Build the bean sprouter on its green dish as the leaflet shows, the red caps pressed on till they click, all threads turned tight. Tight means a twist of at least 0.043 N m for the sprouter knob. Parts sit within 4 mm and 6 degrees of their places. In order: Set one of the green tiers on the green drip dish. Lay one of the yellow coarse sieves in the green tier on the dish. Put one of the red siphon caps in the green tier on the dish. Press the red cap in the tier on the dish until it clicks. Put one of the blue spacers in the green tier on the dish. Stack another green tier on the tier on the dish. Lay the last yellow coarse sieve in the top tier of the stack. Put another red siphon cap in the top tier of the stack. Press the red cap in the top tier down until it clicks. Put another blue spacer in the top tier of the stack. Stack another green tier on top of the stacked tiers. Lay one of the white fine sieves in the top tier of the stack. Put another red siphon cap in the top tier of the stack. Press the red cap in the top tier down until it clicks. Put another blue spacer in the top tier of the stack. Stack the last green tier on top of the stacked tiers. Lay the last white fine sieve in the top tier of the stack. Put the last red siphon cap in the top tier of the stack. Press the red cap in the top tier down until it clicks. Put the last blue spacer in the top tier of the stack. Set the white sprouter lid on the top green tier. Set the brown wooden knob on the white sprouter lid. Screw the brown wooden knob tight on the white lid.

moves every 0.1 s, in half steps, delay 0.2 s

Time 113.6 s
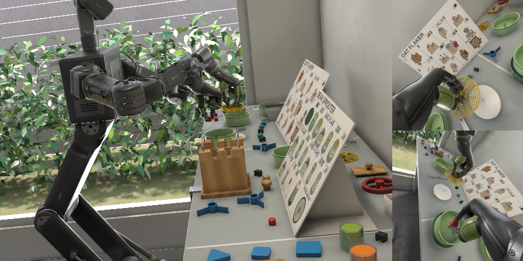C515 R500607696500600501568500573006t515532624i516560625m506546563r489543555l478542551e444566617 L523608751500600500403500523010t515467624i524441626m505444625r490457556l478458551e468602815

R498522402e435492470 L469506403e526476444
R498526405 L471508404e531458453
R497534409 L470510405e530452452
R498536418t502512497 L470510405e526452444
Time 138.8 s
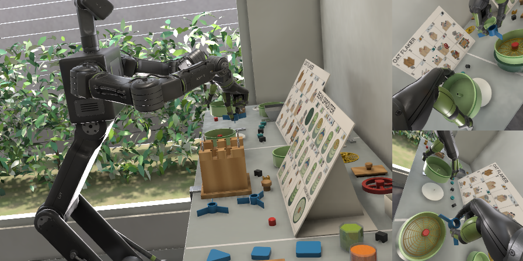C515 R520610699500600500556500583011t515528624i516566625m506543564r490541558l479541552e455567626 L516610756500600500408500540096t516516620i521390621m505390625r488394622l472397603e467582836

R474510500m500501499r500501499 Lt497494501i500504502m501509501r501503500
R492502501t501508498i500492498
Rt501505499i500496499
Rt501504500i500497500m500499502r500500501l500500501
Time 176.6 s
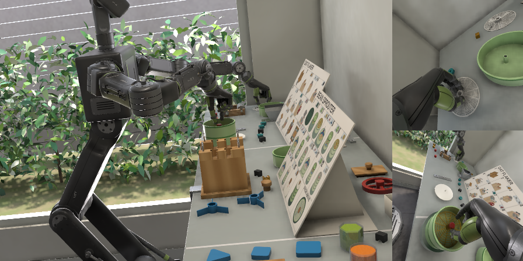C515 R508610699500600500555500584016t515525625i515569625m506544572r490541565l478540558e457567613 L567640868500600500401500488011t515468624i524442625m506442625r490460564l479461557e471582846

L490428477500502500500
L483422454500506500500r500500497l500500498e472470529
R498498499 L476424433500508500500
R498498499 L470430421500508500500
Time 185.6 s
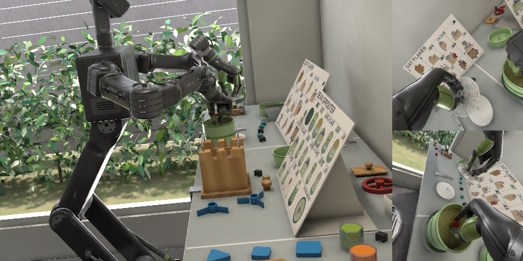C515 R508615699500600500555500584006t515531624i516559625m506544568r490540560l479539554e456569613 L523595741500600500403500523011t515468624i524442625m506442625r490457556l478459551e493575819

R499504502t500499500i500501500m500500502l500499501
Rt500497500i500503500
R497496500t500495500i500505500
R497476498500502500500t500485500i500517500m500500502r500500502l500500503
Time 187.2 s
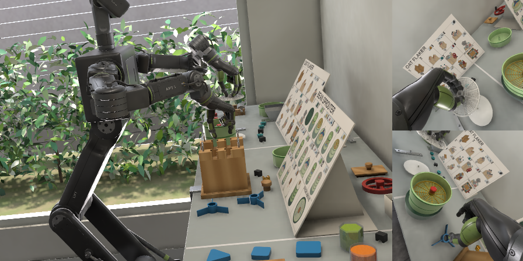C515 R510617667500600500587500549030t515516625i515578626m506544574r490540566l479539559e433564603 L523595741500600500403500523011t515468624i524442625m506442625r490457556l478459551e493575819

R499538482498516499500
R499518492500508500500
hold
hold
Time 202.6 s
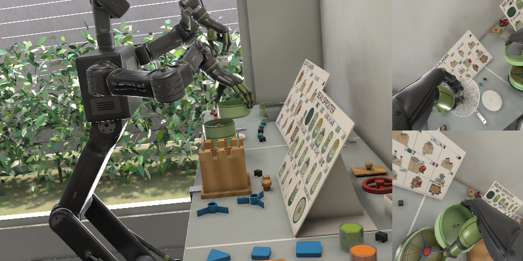C515 R521597689501600500593499463096t515485621i521611621m504610624r487607621l472603603e473561626 L518556756500600500403500523010t514468625i524443626m506442625r490457556l478459551e486539831

R466498524e514472521
R485498509e505488509
Rm500491501r502495501
hold
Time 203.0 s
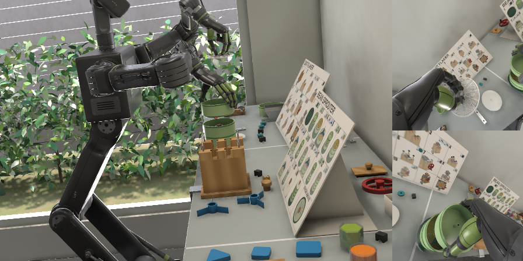C515 R509596697501600500592499460096t515485621i521611621m504610624r487607621l472603603e477552632 L518556756500600500403500523010t514468625i524443626m506442625r490457556l478459551e486539831

R497498500
Rr501493502
hold
R498498503
hold
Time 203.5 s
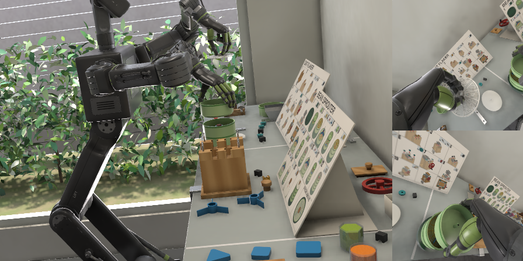C515 R508596698500600500592500460096t515485621i521611621m504610624r488607621l472603603e477552632 L518556756500600500403500523010t514468625i524443626m506442625r490457556l478459551e486539831

R497498500
hold
hold
hold
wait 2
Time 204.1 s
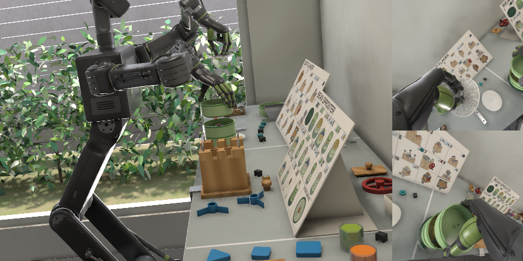C515 R508596698500600500592500460096t515485621i521611621m504609624r487607622l472603603e477552632 L518556756500600500403500523010t514468625i524443626m506442625r490457556l478459551e486539831

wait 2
R498498499
hold
R498498499
hold
Lt503489497m500504499
R499500502
R500514510e505494506
R499528517e511492516
R500530513e509500512
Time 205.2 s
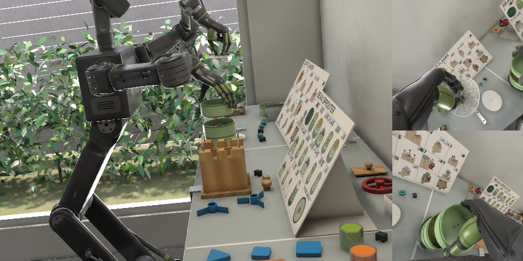C515 R509597698500600500592500460096t515485621i521611621m504609624r487607622l472603603e477552632 L518556756500600500403500523011t515468625i524442626m506442625r490457556l478459551e486539831

R498526506e505510504
R497522500e501510498
R498516499e500508500
R497510500
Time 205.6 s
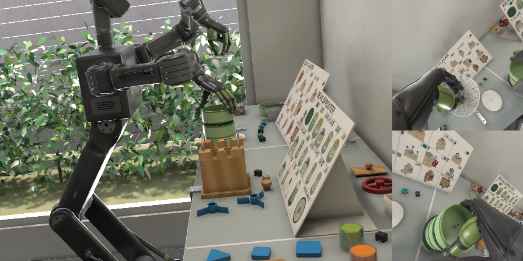C515 R509603701500600500592500460096t515485621i521611621m504609624r487607622l472603603e479552634 L518556756500600500403500523011t515468625i524442626m506442625r490457556l478459551e486539831

R496502502
hold
R497500500
hold
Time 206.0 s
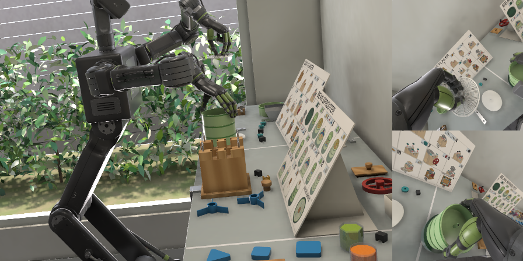C515 R509606701500600500592500460096t515485621i521611621m504609624r487606622l472603603e479553635 L518556756500600500403500523011t515468625i524442626m506442625r490457556l478459551e485540831

hold
Rt499504501i499496501m501496501r501497501
Rt499500500i500500501m500500501r500500501
Rt500498499i500502499m500502499r500502499l500502499
Rt500496498i500503498m500504497r500504498l500504497
Rt500492495i500508493m500512491r500512492l500512491
Rt500490494i500509493m500510493r500509494l500512491
Rt500494496i500505497m500506496r500508494
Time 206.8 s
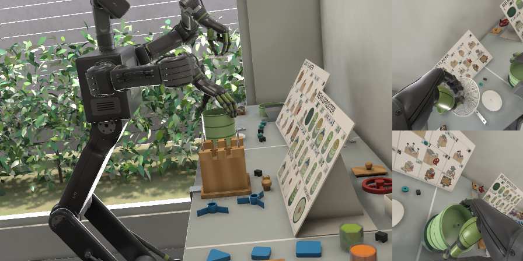C515 R509606701500600500592500460096t515481619i521614619m504613622r487610620l472605602e479553635 L518556756500600500403500523011t515468625i524442626m506442625r490457556l478459551e486540831

Rm500501499r500504497
R498486499i500499501l500502498
R498462496e495476496
R496446479500498500500e477450477
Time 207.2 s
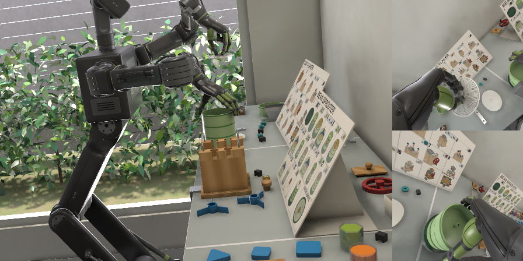C515 R509606701500600500592500460096t516473614i521621615m504621616r487620613l472616593e479553635 L518556756500600500403500523011t515468625i524442626m506442625r490457556l478459551e486540831

R492440451500496500500e452452450
R486454423500494500500e430480428 L494506488t501490497m500504498
R485474405500494500500e412504411 L490516467
R487492396502492501500e398520413 L487532445
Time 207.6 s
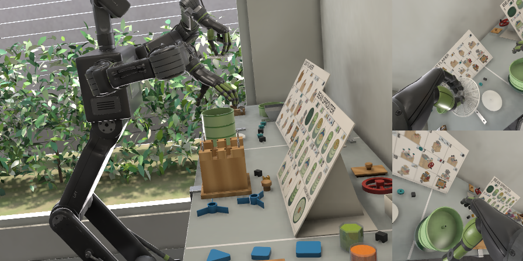C515 R508595694500600500593500462096t516473614i521621615m504621616r487621613l472616594e474545629 L518556756500600500403500523011t515468625i524442626m506442625r490457556l478459551e486539831

R488498395500492500500e390532420 L487546426
R485498395500492500500 L485556418
R487498396500492500500 L484556416
R486496398500492500500 L482554415
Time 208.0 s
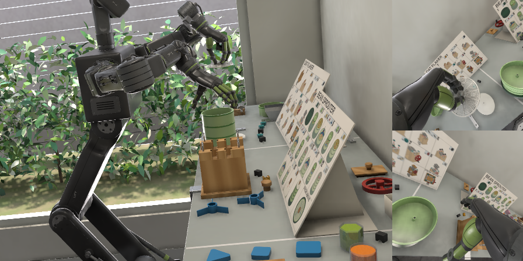C515 R505593671500600500595500468096t516473614i521621615m504621616r487621613l472616594e452549611 L516565742500600501403500523011t515468624i524443626m506442625r490457556l478459551e490540823

R485496399498492499500 L484556416
R485498399498492499500 L484556416
R487496399500492500500 L483556418
R487496399500492500500 L484554419
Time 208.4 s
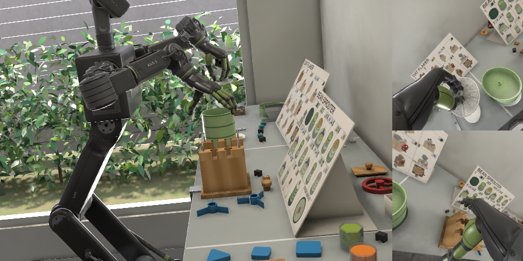C515 R503593647500600500597500474096t516473614i521621615m504621616r487621613l472616594e426555602 L513578723500600501403500523011t515468624i524443626m506442625r490457556l478459551e497544806

R486496401498492499500 L486552421
R486498401498492499500 L486546433e502518433
R486504401500492500500e454512504 L488532453t502488497e500512452
R487514403500492500500e464514505 L492518474t502486496i498508497m500505497e498504470
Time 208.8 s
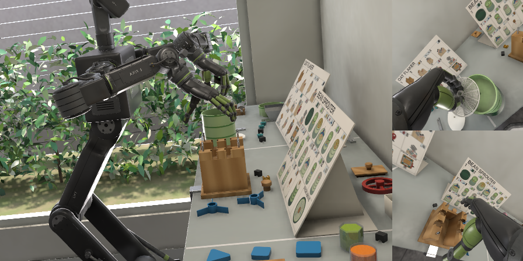C515 R500593627500600500598500479096t515473614i521621615m504621616r487621613l472616594e408559601 L510589707500600501403500523011t515468624i524443626m506442625r490457556l478459551e499550788

R488526407498490499500e472510506 L496506492e498502486
R488542412498490499500e479504504
R489556420498492499500e485500503 Lt503487496
R491570430498492499500e493502502
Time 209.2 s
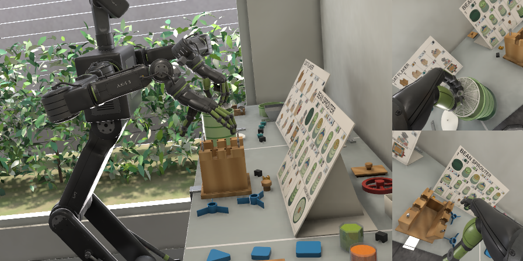C515 R498597605500600501599500486096t515473614i521621615m504621616r487621613l472616594e399561602 L509594699500600500403500523010t514468624i524443625m506442625r490457556l478459551e499551781

R493578441498490499500e503502500
R494584449500492500500e511502499 L499498502
R493586457500492500500
R494572465498494499500
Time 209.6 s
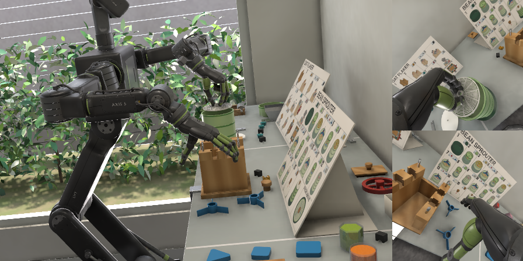C515 R496612589500600500600500493096t515473614i521621615m504621616r487621613l472616594e398561602 L509594699500600500403500523010t515468624i524443625m506442625r490457556l478459551e499551781

R496552476498496499500
R497528488
hold
R498498503
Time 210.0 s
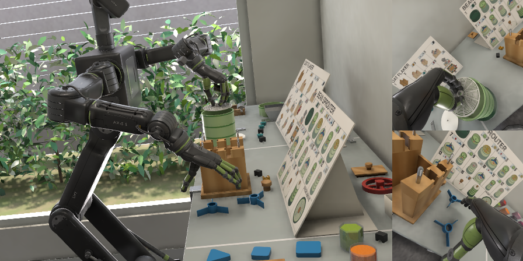C515 R495630580500600501600500497096t515473614i521621615m504621616r487621613l472616594e402561602 L509594699500600500403500523010t515468624i524443625m506442625r490457556l478459551e499551781

R498496503
hold
Ri500499501m500498500
Rt500503502i498496503m500485503r500492503l500501499
Rt502507505i496491506m500447495r500457503l501480511
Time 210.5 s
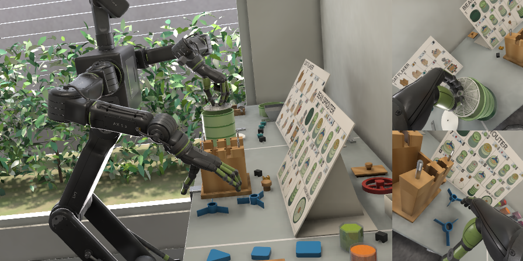C515 R495630579500600500600500497096t515473614i521621615m504621616r487621613l472616594e402561602 L509594699500600500403500523010t515468624i524443625m506442625r490457556l478459551e499551781

Rt500512507i495488507m501432473r502427479l504444508
Rt499511506i496489505m502446460r503435455l507428481
Rt501508504i498493503r504467454l506449455
Rt500504502r502493474l504480461
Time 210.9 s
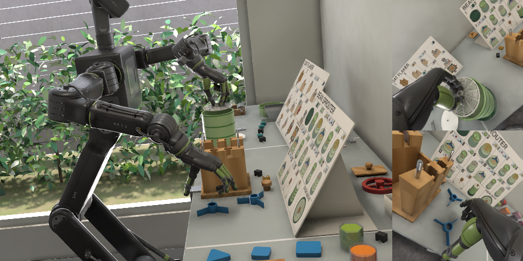C515 R495630579500600500600500497086t516482620i517611622m505557601r487557604l473574606e402561602 L509594699500600500403500523010t515468624i524443625m506442625r490457556l478459551e499551781

Rm501498493l501498484
Rm501499495r500500498
Rr500500499l501500498
Rl500501497
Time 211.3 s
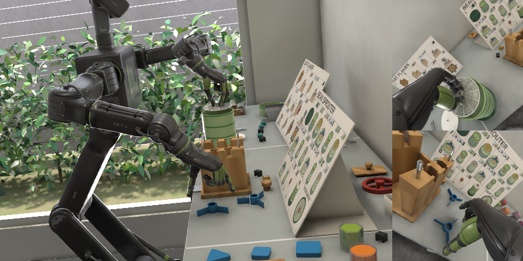C515 R495630579500600500600500497072t516488623i515606624m506544577r490541567l479539563e402561602 L509594699500600500403500523010t515468624i524443625m506442625r490457556l478459551e499551781

hold
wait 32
R498504503t500510501i500484502 L494514501
R498512503t500511501i500482502 L491530498t502486496m500505499
R498514503t500513501i500485501 L493536499
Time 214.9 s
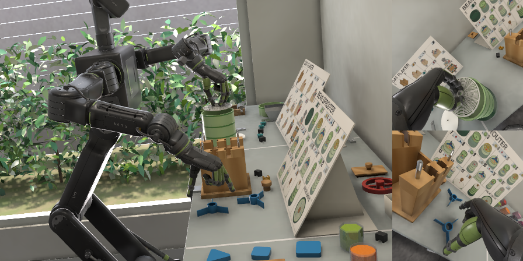C515 R495630579500600500600500497072t516488623i515606624m507544575r490541566l479539560e402561602 L509594699500600500403500523010t515468624i524443625m506442625r490457556l478459551e499551781

R498512503t499512500i499489500 L496532502
R498512503t500512500i500489500 L498528503
R498512503t500512500i500496500 L498524503
R498512503t500504500i500496500 L498522503
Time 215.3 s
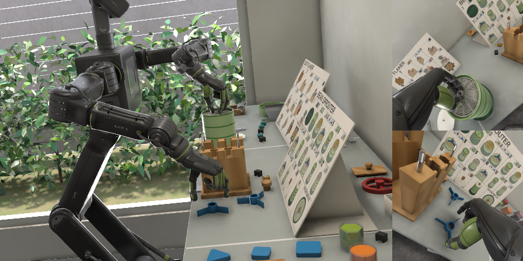C515 R495634580500600500600500498046t515503625i515586626m507544575r490541566l479539560e403561601 L508601699500600500403500523010t514467624i524443625m506442626r490457556l478459551e499556781

R498512503t500503500 L499520502
R498512503t500503500 L499512502
R499512502
R499512502t500501500i501497500 Lm500505497
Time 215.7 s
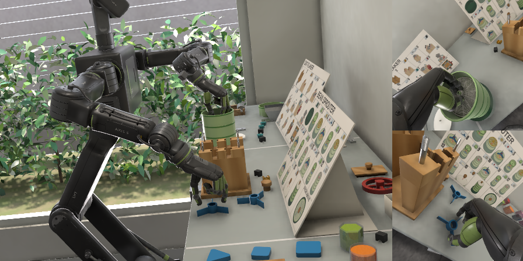C515 R494637580500600500600500497033t515512625i515578626m507544575r490541566l479539560e404561601 L508607699500600500403500523010t514467624i524443625m506442626r490457556l478459551e500559781

R500510503t500506499i501492499m500500498r500500498l500500498
R498508503t500501500i500500499m499500500r499500500l500499500 Lt503485495
R498504503
R498502503m500500501r500500501
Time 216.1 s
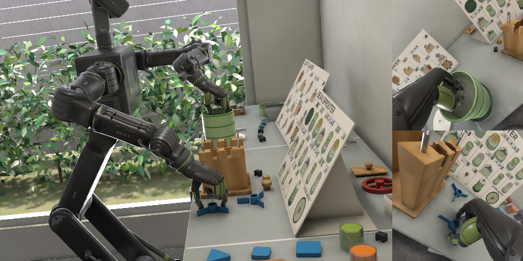C515 R495641580500600500600500498028t515516624i516574626m507544574r490541566l479539559e406561601 L508607699500600500403500523010t514468624i524443625m506442625r490457556l478459551e500559781

R499504504i500502501
R500504503
R499502502
hold
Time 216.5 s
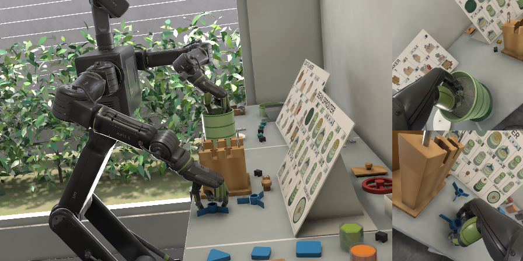C515 R494642580500600500600500497029t515516625i515577625m506544574r490540566l478539560e406561601 L508607699500600500403500523010t515467624i524443625m506442625r490457556l478459551e500559781

hold
R498494503t500506500i500494500 Lt501493498i499504499m500503499
R496486502 Lt500499500i500500501m500501500
R498486503t500505500i500494500 Lt500502500i500498500m500498500
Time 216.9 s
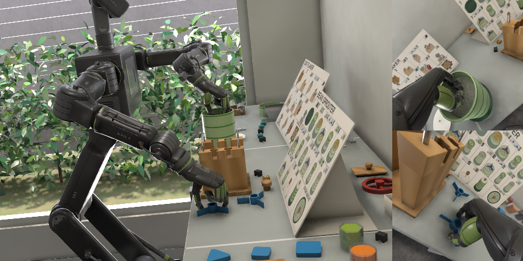C515 R495642580500600500600500498030t515516625i515578626m506544574r490540566l478539560e407561601 L508607699500600500403500523010t515467624i524443625m506442625r490457556l478459551e500559781

Rt500505500i500493500 L498498503t500504500i500495500m500495500
R499494502i500494500 L498478503t501509500i501487500m500488500r500501502l500501501
Rt500505500i500493500 L498452509t501510500i500486500m500488500r500503503l500502505
Rt499505500i500493500 L497436530500504500500t501504500i500492500m500493500r500502506l501502505e500460526
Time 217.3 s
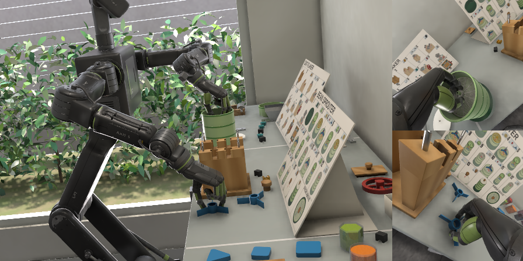C515 R495641580500600500600500498018t516523625i515569626m506544574r490540566l478539560e406561601 L508606699500600500403500523017t514471624i524440625m506438625r490457556l478459551e500559781

Rt499505500i500493500 L497436556500510500500i500498500m500499500r500501504l501502504
Rt500504499i500495498m500500499r500500499l501501499 L497464582500516500500t500498500i500501500l501500504
R498494506t501509498i501491497m500500497r500500497l501501498 L498498600500518500500r500500502
R499480504t502513496i502488495l501500497 L500516607499518502500r500500502l500500503
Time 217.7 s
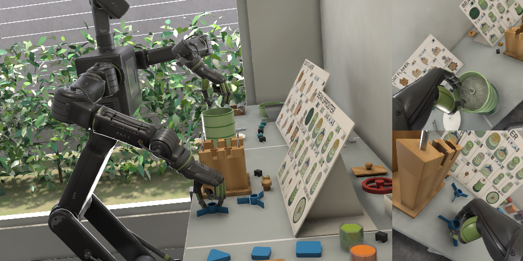C515 R495641579500600500600500498014t515525625i515564627m506544574r490540566l478539560e405562601 L508594707500600500404500528033t515477625i524429626m506429625r490460561l479461556e500552788

R498462503i502489496m500500497r500500497l501500497 L499518606499518502500r500500502e474520622
R498438506498496499500t501514496i502487496m500500497r500500497 L496518606500520500500r500500502l500500501e460514623
R499422512500492500500i502487497m500500497r500500497l500500498 L496520606500520500500r500500502
R498408516500486500500t501513497m500500497r500500497l500500498 L498522607500518500500
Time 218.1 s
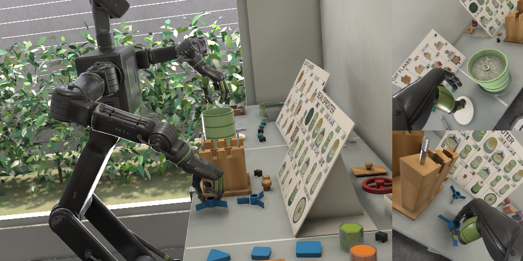C515 R494635580500600500600500498012t516526624i515563625m507544571r490540563l479539556e404561601 L508597730500600500409500541032t515476625i524430626m506430625r490460564l479461560e496556814

R499400524500480500500 L499520606500518500500
R500396526500476500500m500500497r500500497l500501498e499504502 L499520606500520500500
R501398528500476500500e508506499 L499524606499520502500
R502398530500476500500m500500497r500501498l500501498 L499526603499518502500
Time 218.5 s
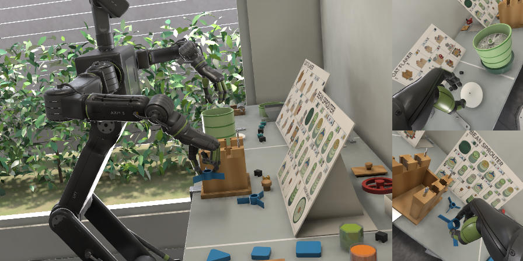C515 R495615584500600500600500510012t515526624i515563626m507544568r490540560l479539554e400561602 L508602753501600500416501554032t515476625i524430626m506430625r490460565l479461560e482560840

R502402537500474500500 L499528603500518500500
R502410550500474500500m500501497r499501499 L500530604500520500500
R504420564499472502500r499501499l500501499 L500532604500520500500
R506438581499472502500 L499534603500518500500
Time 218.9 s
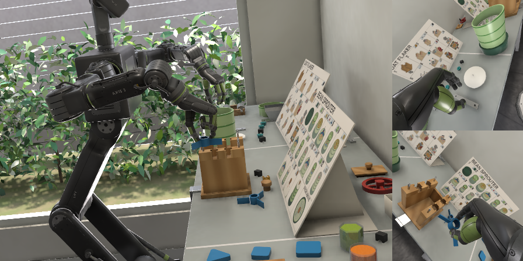C515 R496594591501600500596499528012t515526624i515563626m507544564r491541557l479541552e402561602 L508609775500600499425500566032t515476625i524430626m506430625r490460565l479461560e459562859

R507458595502472501500 L499534603501518498500
R508478600502474501500r500501499 L499536603501520498500
R509494603500476500500 L500536601500520500500
R509508603500476500500 L500536601500520500500
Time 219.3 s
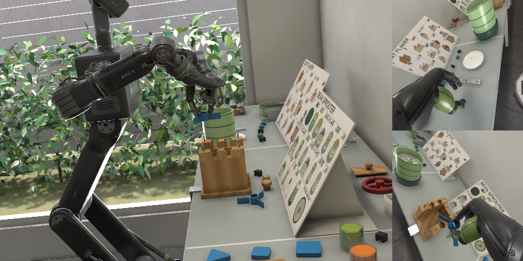C515 R497582609500600500588500548013t515526624i515563626m507545563r490542557l478541551e407559601 L508616798500600500435500576032t515476625i524430626m506430625r490460565l479461560e439561867

R510518601502476501500 L498534600500520500500
R509528599502476501500 L498534597501520498500
R509538593501476498500 L498532590501520498500
R508548587501476498500 L500524571500516500500
